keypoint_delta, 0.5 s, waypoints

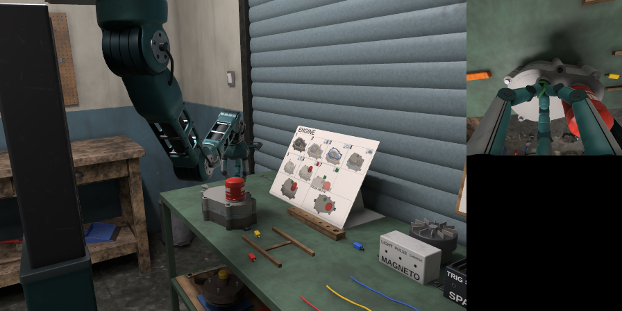R -8 399 1254, -1 100 5, -18 5 -98, 5, tips 0 -14 152, 9 5 151, -8 5 151. Base. Camera 520, -1 24 97, 100 5 0

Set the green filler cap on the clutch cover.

R500502500503500504498500496t500498500i502501500m498501500 B500500501
